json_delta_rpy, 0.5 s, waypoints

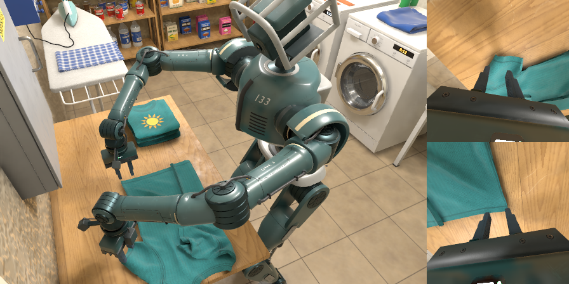R 516 -163 56, -2 0 -100, 100 -1 -2, 32. L 583 149 72, -2 1 -100, -65 -76 0, 34. Base. Camera 548 682 928, -30 -67 -68, -91 41 0

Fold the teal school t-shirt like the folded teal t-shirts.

{"right": {"position": {"x": 8.1, "y": 0.1, "z": -3.4}, "rotation": {"roll": -0.1, "pitch": -1.8, "yaw": 0.0}, "grip": 0.32}, "left": {"position": {"x": 10.9, "y": 1.0, "z": -3.5}, "rotation": {"roll": -0.4, "pitch": -1.1, "yaw": -0.2}}, "base": {"forward": 0.1, "left": -0.1, "turn_left": 0.0}}
